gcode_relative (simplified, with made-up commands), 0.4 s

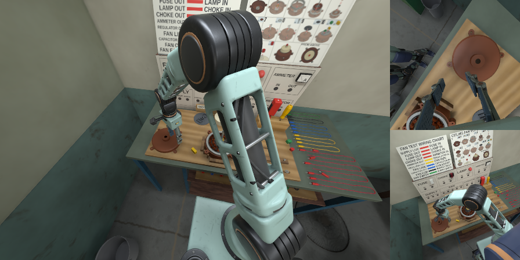R 391 338 132, 0 -2 -100, 61 79 -1, 62. Base. Camera -6 150 721, 61 12 -78, 19 -98 0

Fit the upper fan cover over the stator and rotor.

G91 G1 X31.5 Y67.4 Z-19.5 A0.0 B0.0 C0.2 S62.2
